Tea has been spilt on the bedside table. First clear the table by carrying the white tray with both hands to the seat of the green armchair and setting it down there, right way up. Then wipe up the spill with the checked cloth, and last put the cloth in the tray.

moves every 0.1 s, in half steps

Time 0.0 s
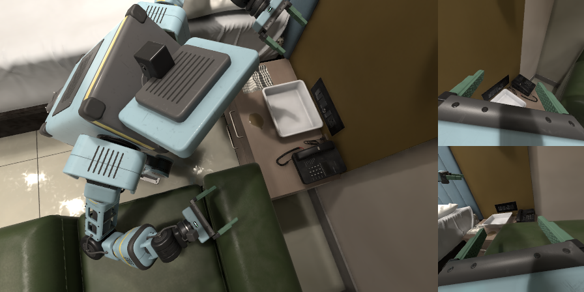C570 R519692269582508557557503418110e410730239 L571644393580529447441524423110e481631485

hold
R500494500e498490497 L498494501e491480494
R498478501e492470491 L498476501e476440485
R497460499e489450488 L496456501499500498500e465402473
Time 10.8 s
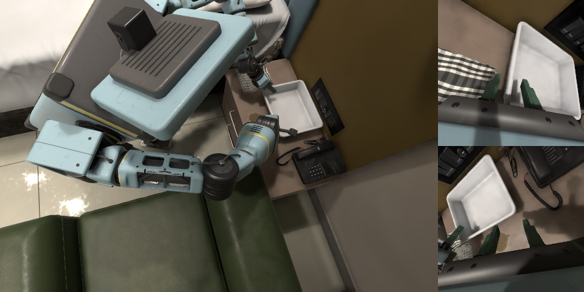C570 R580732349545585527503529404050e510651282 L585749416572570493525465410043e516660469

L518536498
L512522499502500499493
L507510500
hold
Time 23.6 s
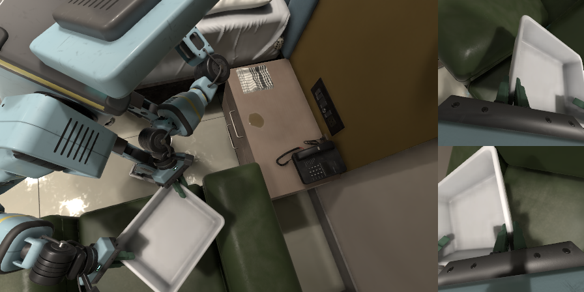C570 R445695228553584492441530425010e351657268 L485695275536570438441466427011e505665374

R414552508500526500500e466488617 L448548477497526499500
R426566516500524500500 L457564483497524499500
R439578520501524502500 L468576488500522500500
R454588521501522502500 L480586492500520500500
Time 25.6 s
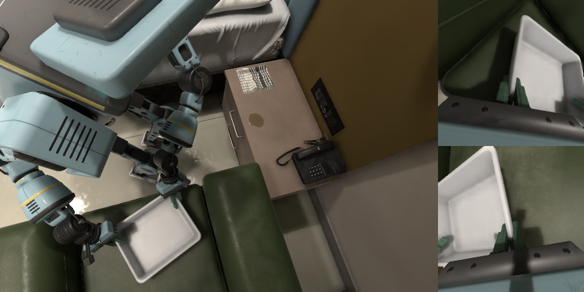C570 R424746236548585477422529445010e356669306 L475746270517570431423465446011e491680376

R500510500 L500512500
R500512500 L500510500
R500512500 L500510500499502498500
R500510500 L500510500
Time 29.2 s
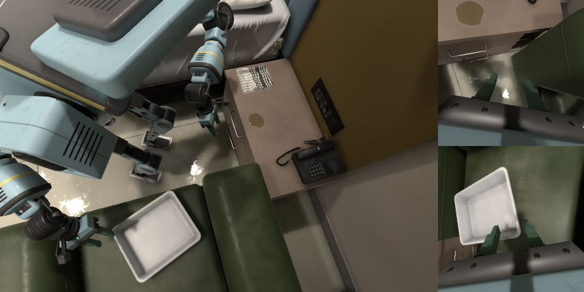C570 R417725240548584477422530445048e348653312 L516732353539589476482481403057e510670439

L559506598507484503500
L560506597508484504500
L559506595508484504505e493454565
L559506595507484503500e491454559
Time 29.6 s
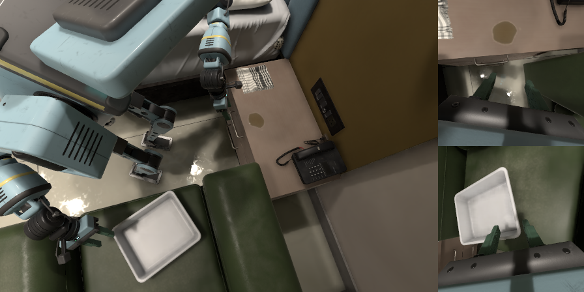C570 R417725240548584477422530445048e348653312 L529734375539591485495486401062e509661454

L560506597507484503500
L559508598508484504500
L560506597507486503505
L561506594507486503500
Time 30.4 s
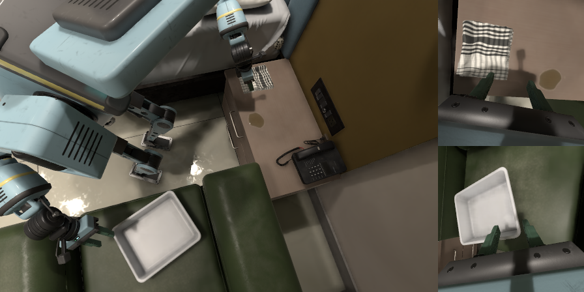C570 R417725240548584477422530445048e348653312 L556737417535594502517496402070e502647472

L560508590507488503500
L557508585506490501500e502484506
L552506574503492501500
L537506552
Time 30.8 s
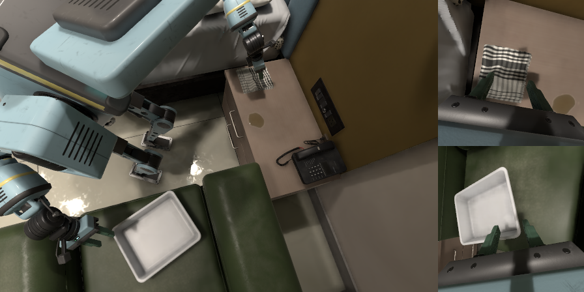C570 R417725240548585477422530445048e348653312 L567738434533594507524499403070e502644474

L524502532501498502500
L513502515
hold
hold
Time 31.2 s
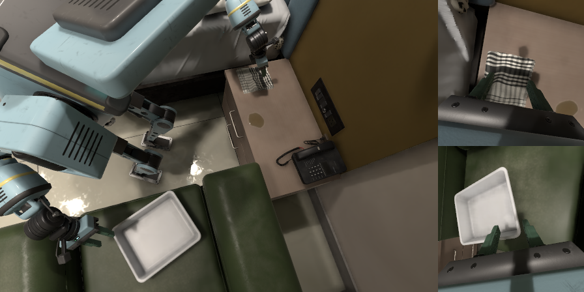C570 R417725240548585477422530445048e348653312 L570739437533594508525500403070e503644473

hold
hold
L497508499
L496522498
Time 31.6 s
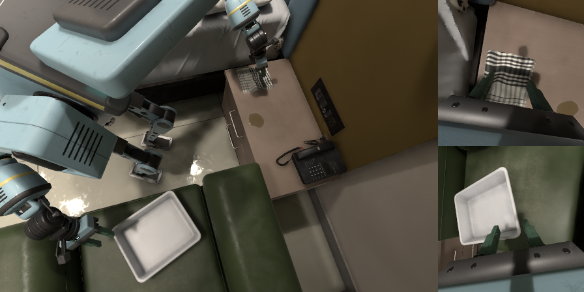C570 R417725240548585477422530445048e348653312 L569740437533594508525500403070e503644473

L496540498
L494552499
L492558498
L494556499
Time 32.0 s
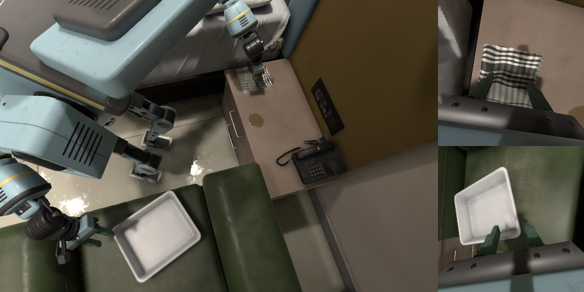C570 R417725240548585477422530445048e348653312 L568752436533594508525500403070e504650470

L496550498
L497538499
L500524500
L500514500
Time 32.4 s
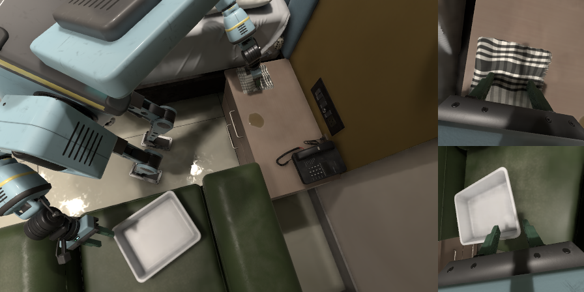C570 R417725240548585477422530445048e348653312 L568759436533594508525500403070e504655466

L500506500
L500504500502500499500
hold
L500504500500500500500
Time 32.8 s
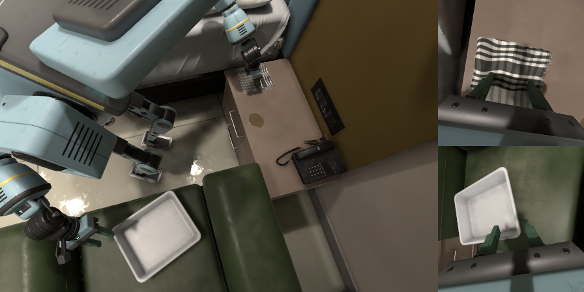C570 R416725240548584477422530445048e348653312 L568759436533594508525500403070e504655465

hold
hold
L500506500500500500492
hold
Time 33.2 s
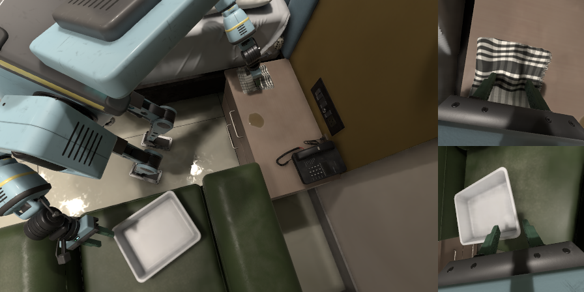C570 R416725240548584477422530445048e348653312 L568759436534594508524499403062e504655465

L498506501501500502492
hold
L498506501500498500492
hold
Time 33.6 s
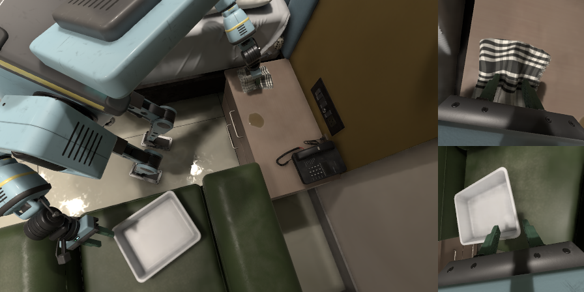C570 R416725240548584477422530445048e348653312 L568759436534594508525499403047e504655465

L499508503501500502492
hold
L498506501500500500492
hold
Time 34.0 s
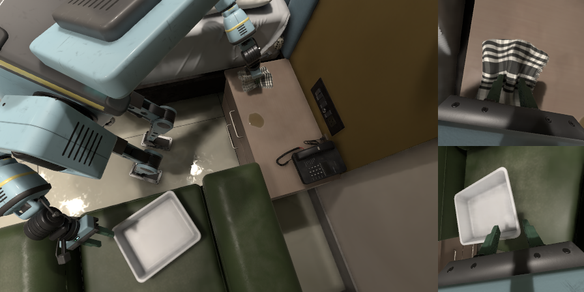C570 R416725240548584477422530445048e348653312 L568759436534594508525499403032e504655465

L498508501501500502492
hold
L498508501500500500492
hold
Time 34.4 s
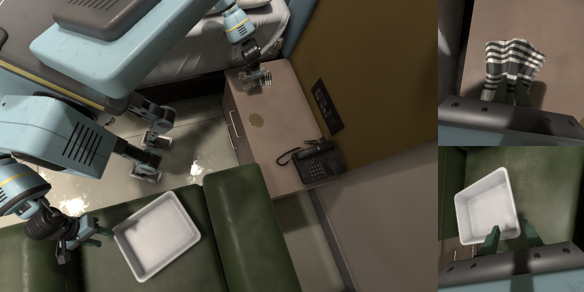C570 R416725240548584477422530445048e348653312 L568759436534594508524499403016e504655465

L497508502501500502493
hold
L497508502501500502496
hold
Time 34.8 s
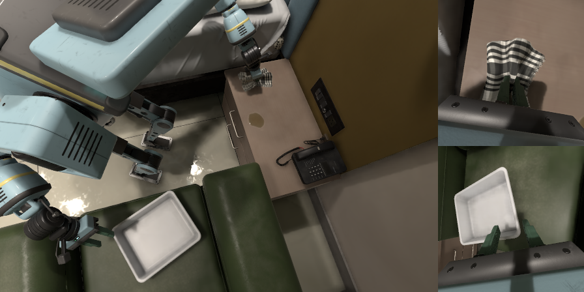C570 R416725240548584477422530445048e348653312 L568759436534594508524500403008e504655465

hold
hold
L497508502501498502497
hold
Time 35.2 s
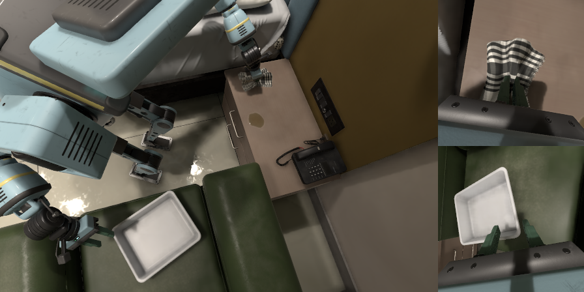C570 R416725240548584477422530445048e348653312 L568759436534594509525500403008e504655465

L497508502498500501497
hold
L498508504501500502500
L498504504
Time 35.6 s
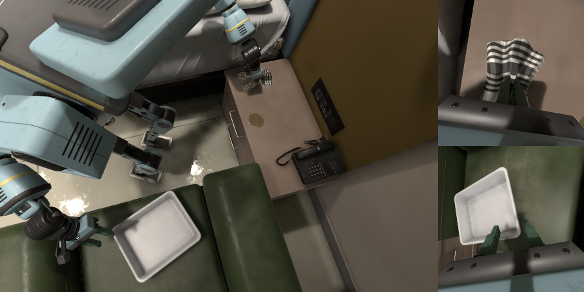C570 R416725240548584477422530445048e348653312 L568759436534594508525499403008e504655465

L497494502
L497478499
L501458494
L499450481
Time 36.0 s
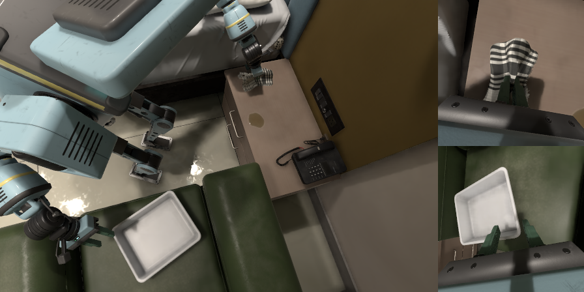C570 R417725240548584477422530445048e348653312 L568754436533594508525500403007e504653468

L498454461
L499466438
L498482415
L496494401
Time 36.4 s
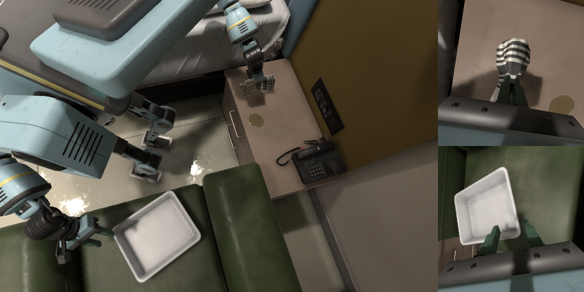C570 R417725240548585477422530445048e348653312 L567747420533594508525500403007e506652465

L497498396
L497500396e532522437
L496500394e532520433
L494500395e528522431
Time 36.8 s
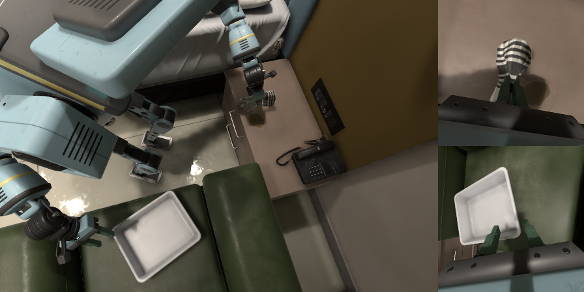C570 R417725240548585477422530445048e348653312 L566747397533594508525500403007e513657452

L496500397e523522427
L498504407e518520430
L497512425
L498524446
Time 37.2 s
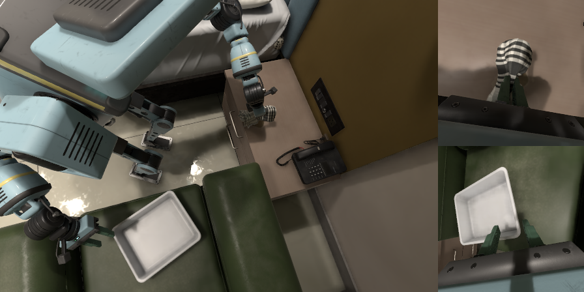C570 R417725240548585477422530445048e348653312 L566749378533594508525500403007e517662437

R500500500 L498534468
L498540487
L498540497
L500532500
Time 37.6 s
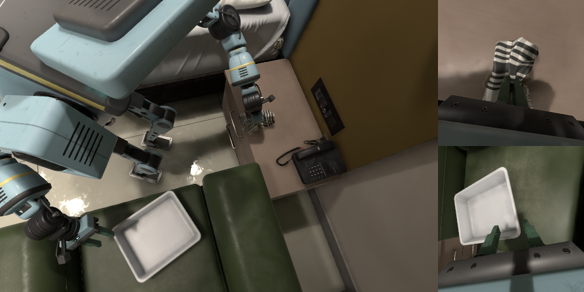C570 R417725240548585477422530445048e348653312 L565757375533594508525500403007e516666430

L500522500
L498514501
hold
hold
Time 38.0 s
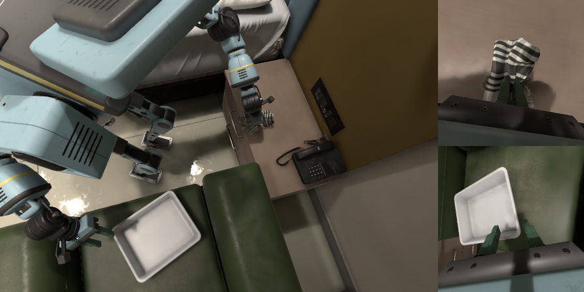C570 R416725240548584477422530445048e348653312 L566758375533594508525499403008e516667429

hold
hold
hold
hold
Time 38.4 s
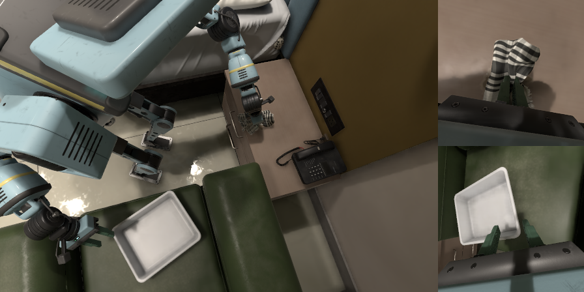C570 R416725240548584477422530445048e348653312 L566758375533594508525499403008e515667429

hold
L498506504
L497508507
L496508508
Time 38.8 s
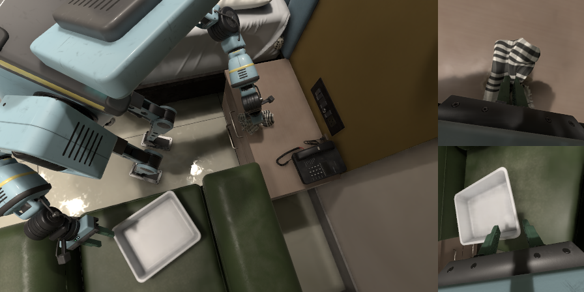C570 R417725240548584477422530445048e348653312 L566758375533594508525499403008e515667429

L494506509
L493506507
hold
L495508503
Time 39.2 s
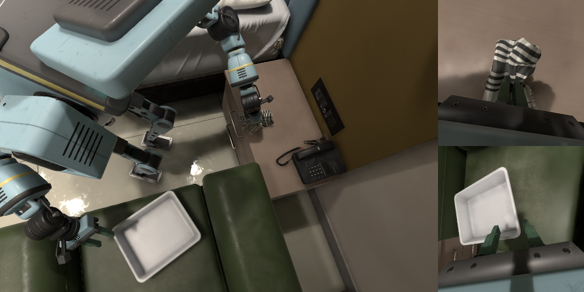C570 R417725240548584477422530445048e348653312 L565758376533594508525499403008e515667430

L494508502
L494506499
L495506496
L496508491
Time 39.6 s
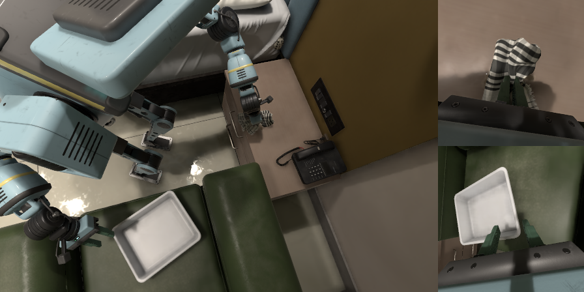C570 R417725240548584477422530445048e348653312 L564759375533594508525500403008e515668429

L498508482
L502506474
L510506472
L515506476
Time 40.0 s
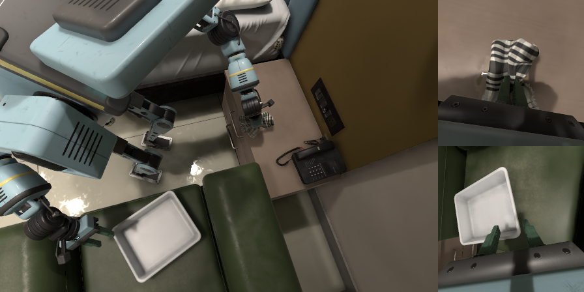C570 R416725240548584477422530445048e348653312 L566759371533594509525500403008e516668425

L518506483
L520504494
L520506508
L517506525
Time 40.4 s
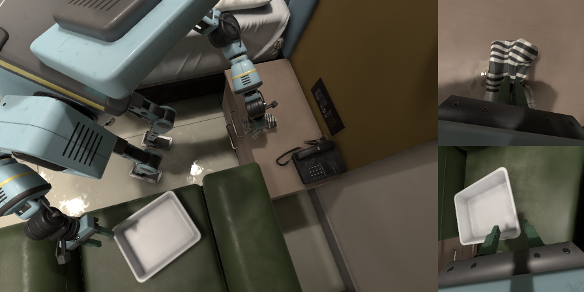C570 R416725240548584477422530445048e348653312 L569759370533594508525500403008e516668422

L509506542
L500508553
L489508558
L478508556
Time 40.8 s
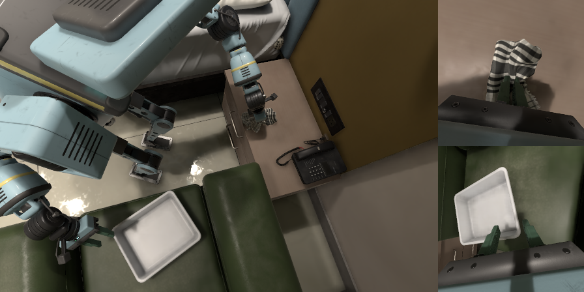C570 R416725240548584477422530445048e348653312 L569759380533594508525499403008e515667430

L469508550
L464508536
L463508517
L464510497
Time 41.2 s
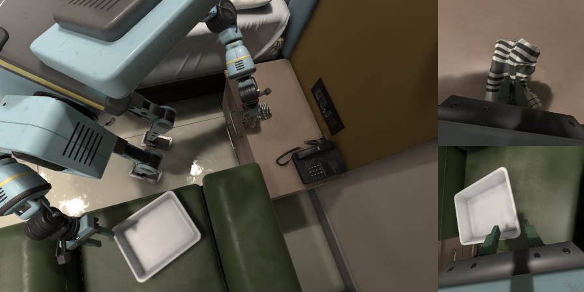C570 R417725240548584477422530445048e348653312 L563759385534594508525499403008e513667438

L468508478
L476508458
L489508440
L501508430
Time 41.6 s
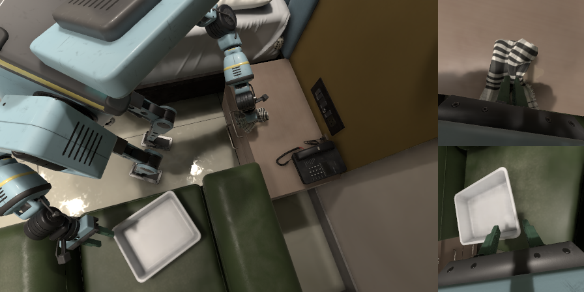C570 R416725240548584477422530445048e348653312 L560759376534594509525500403008e513669433

L514506428
L525506433
L535506445
L539506462
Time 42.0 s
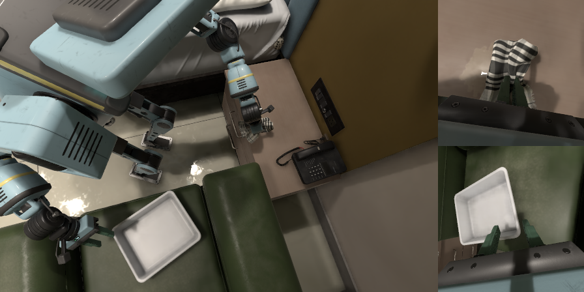C570 R416725240548584477422530445048e348653312 L564759365533594509525501403008e515670419

L540504485
L538506510
L532506536
L520506559
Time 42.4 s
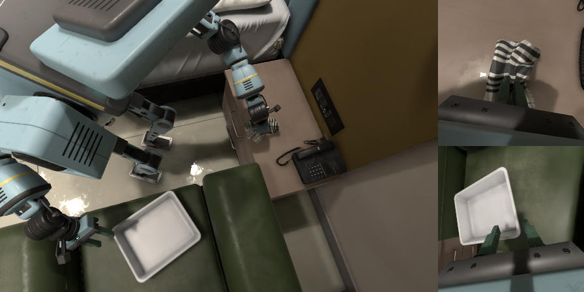C570 R416725240548584477422530445048e348653312 L572759367533594508525500403007e516669415

L505506576
L490508582
L477508581
L467508573
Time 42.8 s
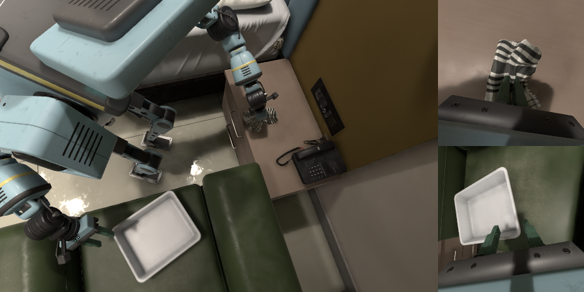C570 R416725240548584477422530445048e348653312 L570759382534594508525499403007e515668430

L458508560
L454510539
L453510517
L458508492
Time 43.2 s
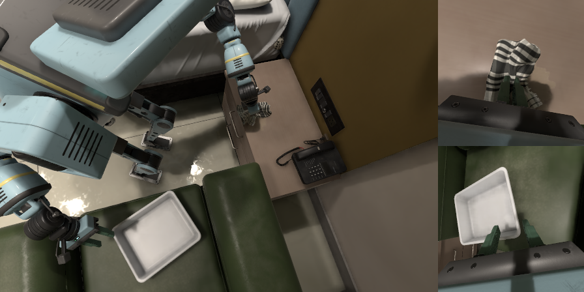C570 R417725240548584477422530445048e348653312 L563759388534594508525499403007e511668441

L466508467
L478508445
L488508429
L504508420
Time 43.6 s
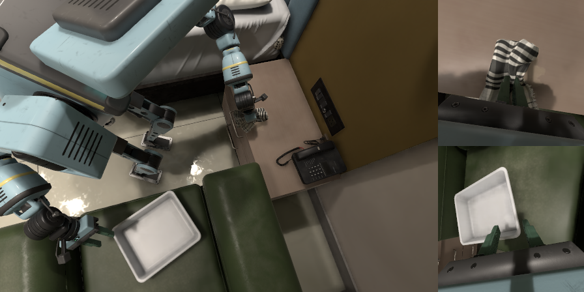C570 R416725240548584477422530445048e348653312 L559759378534594509525500403008e512670434

L518506420
L530506429
L537506444
L541504465
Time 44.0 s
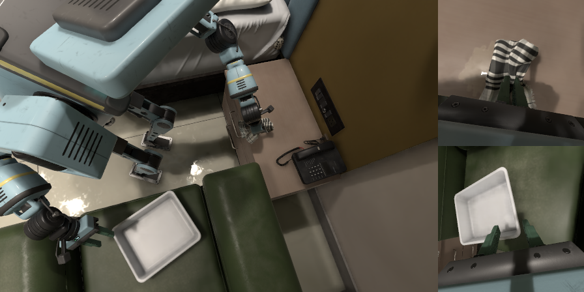C570 R416725240548584477422530445048e348653312 L565759363533594509525501403008e514671419

L543504488
L536506503
hold
L507506503
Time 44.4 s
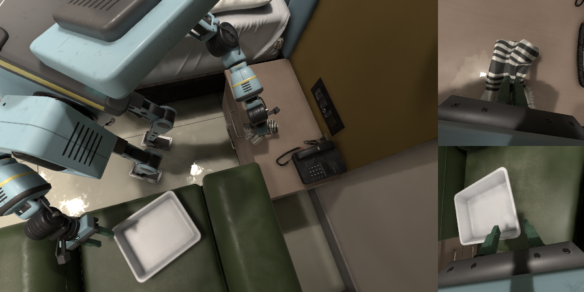C570 R416725240548584477422530445048e348653312 L571759363533594508525500403008e515670414

hold
hold
hold
R503498501503502501500 L502496503
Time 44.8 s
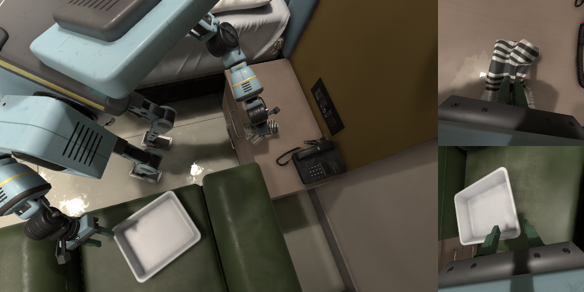C570 R416725240548585477422530446048e348653312 L571759363533594508525500403008e515670414

R504498499506506501503 L502484503
R510494501511512502500 L501464502
R516492502517516500504 L500446500498498501500
R524490500524518500500 L498434497493494504500
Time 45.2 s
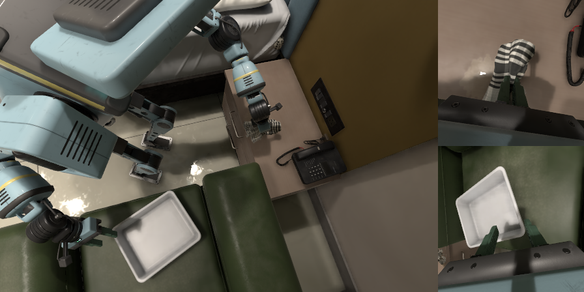C570 R419724240546587481417535457055e349656311 L571750363532594508526499403007e517668418

R534486501527522501505 L494430494490490507500
R547482502526522502500 L488428489485486510500
R558480504526522502506 L483430482480482513500
R571476505527522501500 L475430474480480516500
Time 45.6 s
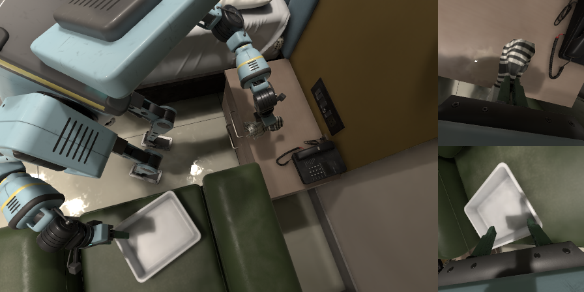C570 R430719241542590492411540479066e352665302 L568734360524597499538490408007e519663426

R581472506527522501507 L467426465480480516497e508480516
R589468507526522502500 L461422456480482513500e509480510
R592466511526522502508 L458422451480482513500
R591464513524520500500 L454426446483482514500
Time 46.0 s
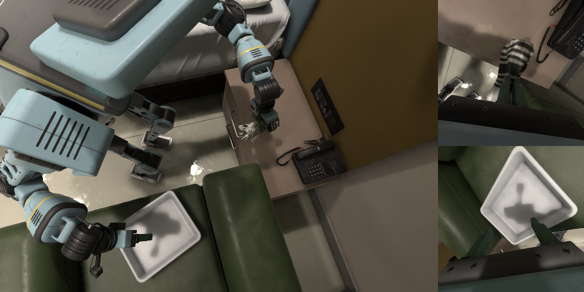C570 R450712243541591502409541502081e364679286 L559717350515598487552481417007e520660428

R591462516523520502507 L454428442483484514500
R591460521523518502500 L450430437482484512500
R589456525522518500507e573522412 L451436434483484511500
R585452530520518501500e555494393 L452442429485486513500
